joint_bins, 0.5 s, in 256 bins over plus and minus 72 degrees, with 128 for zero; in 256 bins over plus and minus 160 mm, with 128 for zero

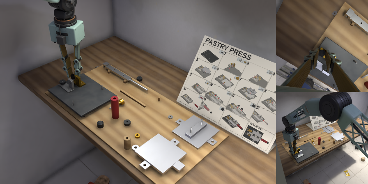R joints -10 61 67 0 52 -16, 1005 177 72, 0 0 -100, 44 -90 0, 27. Torso joints 153. Base. Camera 382 -864 844, 56 57 -60, 71 -70 0

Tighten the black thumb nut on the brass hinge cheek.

128 128 128 128 128 138 60 128 128 128 128
